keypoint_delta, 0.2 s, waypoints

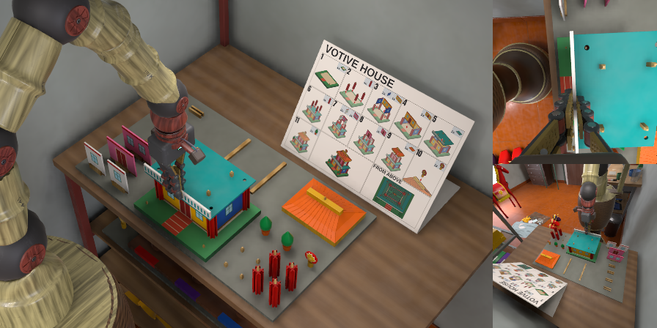R -158 1311 1098, 0 100 1, 67 0 74, 4. Base. Camera 1461, 0 75 66, 100 0 0

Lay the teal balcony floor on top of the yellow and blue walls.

R500511499503499504497499498 B500500500
